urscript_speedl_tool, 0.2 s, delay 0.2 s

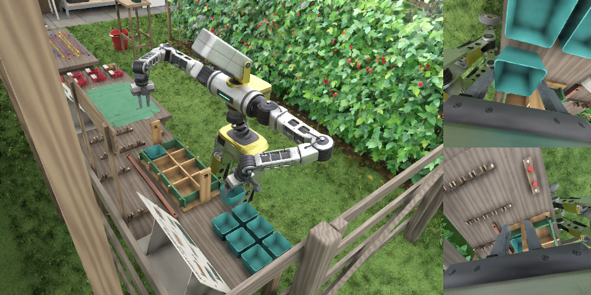R -367 862 1457, 0 100 0, 89 0 46, 28. L 90 993 990, -21 94 27, -81 0 -59, 84. Base. Camera 1105, 2 61 79, 100 -4 0

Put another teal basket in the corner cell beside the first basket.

speedl(in_tool([0.000, 0.000, 0.000, 0.00, 0.00, 0.00]), a=5) # right
rq_move(191) # right
speedl(in_tool([-0.170, -0.032, -0.160, 0.00, 0.00, 0.00]), a=5) # left
rq_move(64) # left
set_base([0.000, 0.000, 0.00])
